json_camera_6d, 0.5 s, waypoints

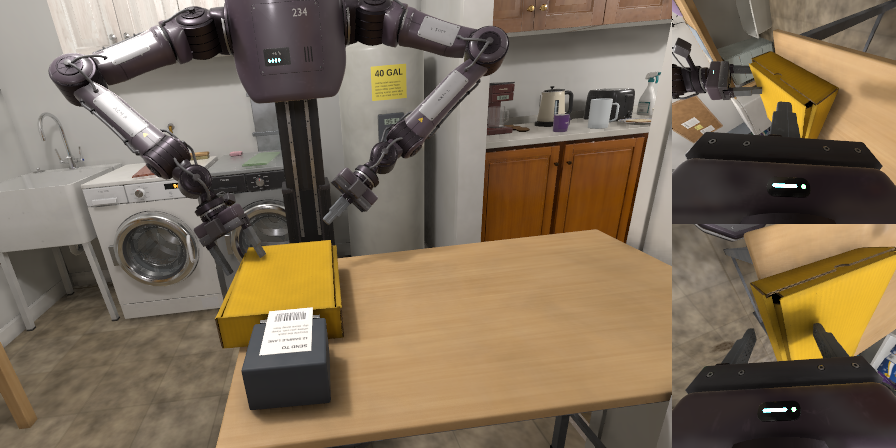R -212 85 864, 50 86 12, 86 -47 -23, 83. L -18 -13 921, -66 74 -14, 72 67 14, 0. Base. Camera 436, -8 -93 -35
{"right": {"position": [-0.212, 0.085, 0.864], "rotation": [0.141, -0.214, 0.967, 0.855, -0.466, -0.227], "gripper": 0.083}, "left": {"position": [-0.018, -0.013, 0.921], "rotation": [-0.202, 0.007, 0.979, 0.724, 0.675, 0.145], "gripper": 0.000}, "base": [0.000, 0.000, 0.000]}

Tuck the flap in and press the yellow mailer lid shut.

{"right": {"position": [-0.211, 0.093, 0.867], "rotation": [0.139, -0.214, 0.967, 0.857, -0.463, -0.225], "gripper": 0.083}, "left": {"position": [-0.018, -0.013, 0.921], "rotation": [-0.202, 0.007, 0.979, 0.724, 0.675, 0.145], "gripper": 0.000}, "base": [0.000, 0.000, 0.000]}
